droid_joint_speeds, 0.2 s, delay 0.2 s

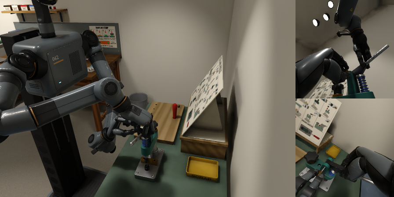R joints 43 68 -46 123 52 -67 59, 577 -158 240, -4 13 -99, 99 13 -3, 8, tips 17 33 124, 24 58 125, 6 57 124, -14 43 57. L joints 33 -1 -75 57 -93 -99 129, 517 -109 216, 100 9 3, 5 -24 -97, 8, tips 17 -33 123, 24 -56 125, 6 -59 124, -14 -43 56. Torso joints 708. Base. Camera 865 -737 742, -36 80 -48, 92 39 -4

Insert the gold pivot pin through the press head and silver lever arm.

[0.00, 0.00, 0.00, 0.00, 0.00, 0.00, 0.00, 1.00, 0.000, 0.000, 0.000, 0.000, 0.000, 0.000, 0.000, 0.000, 0.000, 0.000, 0.000, 0.000, 0.03, -0.02, 0.03, -0.08, 0.02, 0.03, 0.05, 1.00, 0.000, 0.000, 0.000, 0.000, 0.000, 0.000, 0.000, 0.000, 0.000, 0.000, 0.000, 0.000, 0.000, 0.000, 0.000, 0.00]
